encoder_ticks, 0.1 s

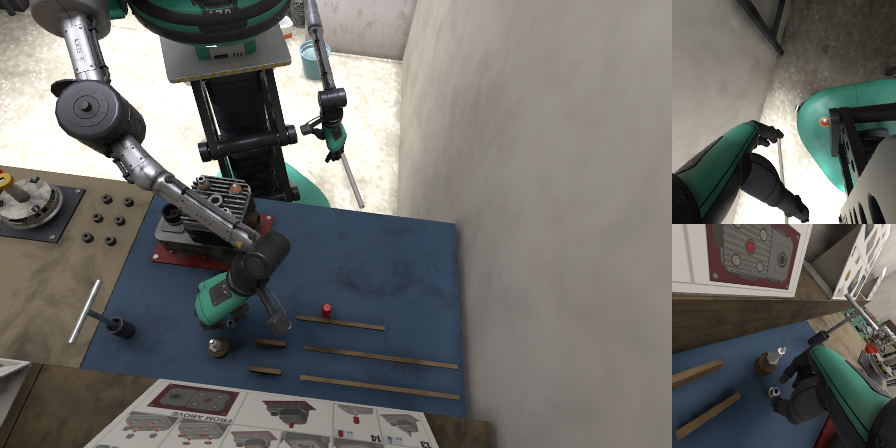R joints 75 5 -85 46 43 -100 127, 595 -130 811, 0 0 -100, 9 -100 0, 10, tips 15 29 124, 15 65 125, 6 43 74, -10 40 66, -21 39 59. L joints -49 5 0 124 1 -75 34, 73 213 636, -60 -27 -76, -63 -43 65, 96, tips 15 12 123, 21 -106 124, 4 -106 125, -13 -107 122, -28 -104 102. Torso joints 268. Base. Camera 811 -29 1522, -44 20 -87, 31 95 6
2899,2106,1083,2567,2540,906,3491,10,15,29,124,15,65,125,6,43,74,-10,40,66,-21,39,59,1494,2104,2048,3461,2054,1190,2436,96,15,12,123,21,-106,124,4,-106,125,-13,-107,122,-28,-104,102,268,0,0,2048

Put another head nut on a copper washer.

2887,2095,1080,2545,2533,923,3491,10,15,29,124,15,64,125,6,44,74,-10,41,65,-21,39,59,1493,2104,2048,3461,2054,1190,2436,96,15,12,123,21,-106,124,4,-106,125,-13,-107,122,-28,-104,102,268,0,0,2048
